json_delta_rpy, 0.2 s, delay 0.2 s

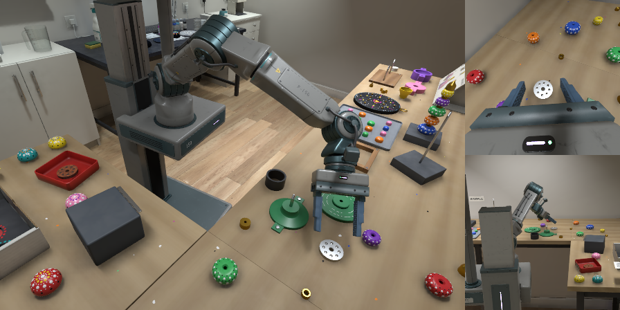R 723 -292 68, 28 -70 -66, -93 -37 0, 72. Camera 675 -731 525, -35 72 -60, 88 47 6

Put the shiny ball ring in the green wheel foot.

{"arm": {"position": {"x": 1.9, "y": -3.5, "z": -19.7}}}
